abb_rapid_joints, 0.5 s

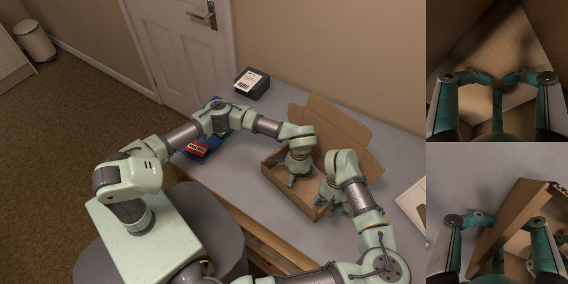R joints 89 33 -91 94 -129 111 115, 526 -175 21, 1 -5 -100, -1 100 -5, 7, tips 0 -13 130, 6 8 128, -7 8 128. L joints 82 7 -84 77 -137 114 112, 530 -21 -4, 1 -1 -100, 17 99 0, 21, tips 0 20 127, 16 -8 127, -16 -8 127. Torso joints 243. Base. Camera 62 -367 978, 27 55 -79, 79 -59 -14
T_ROB_R: MoveAbsJ [89.1,33.1,-90.6,94.4,-129.0,111.4,114.7], vmax, fine, tool0;
T_ROB_R: g_MoveTo 6.7;
T_ROB_R: Set_thumb [0.0,-13.4,130.4];
T_ROB_R: Set_index [6.2,8.1,127.9];
T_ROB_R: Set_middle [-6.6,8.0,128.3];
T_ROB_L: MoveAbsJ [82.1,6.9,-83.6,77.4,-136.7,113.9,112.4], vmax, fine, tool0;
T_ROB_L: g_MoveTo 21.0;
T_ROB_L: Set_thumb [0.0,19.7,126.9];
T_ROB_L: Set_index [15.8,-8.4,126.9];
T_ROB_L: Set_middle [-15.8,-8.3,127.1];
Set_torso [243.0];
Set_base [0.0,0.0,0.0];

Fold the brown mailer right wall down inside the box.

T_ROB_R: MoveAbsJ [88.5,32.9,-90.9,93.5,-129.0,111.1,114.3], vmax, fine, tool0;
T_ROB_R: g_MoveTo 15.7;
T_ROB_R: Set_thumb [0.0,-17.8,130.2];
T_ROB_R: Set_index [9.8,9.9,128.1];
T_ROB_R: Set_middle [-9.9,9.9,128.6];
T_ROB_L: MoveAbsJ [80.6,6.8,-84.1,76.5,-137.0,112.9,112.2], vmax, fine, tool0;
T_ROB_L: g_MoveTo 33.6;
T_ROB_L: Set_thumb [0.0,24.6,131.5];
T_ROB_L: Set_index [20.8,-12.3,131.9];
T_ROB_L: Set_middle [-21.8,-12.1,132.3];
Set_base [0.0,-0.2,0.0];
